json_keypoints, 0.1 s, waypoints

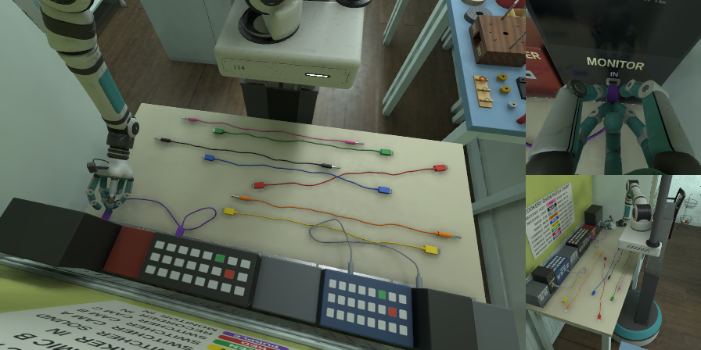R 497 -436 58, 91 -2 -41, -31 -67 -67, 21, tips 0 -28 146, 27 -9 147, 2 7 144, 12 -17 93, -9 -2 144. Base. Camera 598 127 735, -39 -15 -91, -21 97 -7
{"arm": {"points": [386.9, -433.9, 106.6, 503.0, -422.3, 71.7, 490.2, -449.8, 44.1], "thumb": [0.0, -28.1, 146.4], "index": [27.3, -9.2, 146.7], "middle": [1.9, 6.7, 144.0], "ring": [11.9, -16.7, 93.2], "little": [-9.5, -1.8, 143.7]}, "base": [0.0, 0.0, 0.000]}

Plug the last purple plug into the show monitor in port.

{"arm": {"points": [387.4, -435.0, 107.4, 503.1, -423.0, 71.7, 490.6, -449.7, 44.7], "thumb": [0.0, -28.0, 146.8], "index": [27.4, -9.1, 145.9], "middle": [-6.4, -2.5, 136.2], "ring": [11.9, -16.8, 92.9], "little": [2.1, 3.7, 136.0]}, "base": [0.3, 0.0, 0.001]}
